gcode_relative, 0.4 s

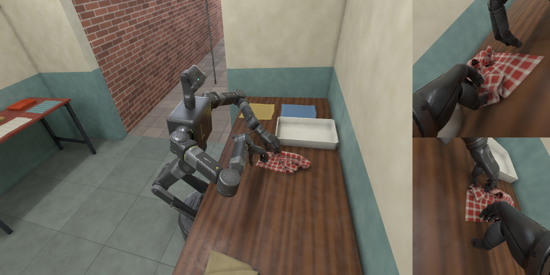R 384 -5 57, 2 -12 -99, 68 73 -7, 59, tips 15 10 124, 21 84 126, 4 84 125, -12 85 122, -27 86 109. L 463 147 21, 33 -12 -94, -77 54 -34, 28, tips 15 -27 123, 21 -70 125, 4 -70 125, -13 -65 121, -27 -67 110. Base. Camera 525 -1006 986, -33 75 -58, 94 31 -13

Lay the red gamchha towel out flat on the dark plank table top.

T1 G91 G1 X-2.1 Y17.0 Z-25.0 A0.0 B0.2 C0.7 S59.0
T2 G91 G1 X0.0 Y0.3 Z0.0 A0.0 B0.0 C0.0 S33.8
